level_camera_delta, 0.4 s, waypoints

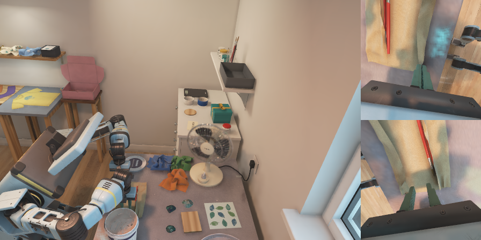R -216 1083 905, 2 100 4, 100 -2 -3, 29. L -279 1097 1103, 6 99 -14, -100 7 4, 2. Base. Camera 1129, 3 52 86, 100 -6 0

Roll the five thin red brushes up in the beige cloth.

R451489514511500495505 L500500500500500500502 B500500500
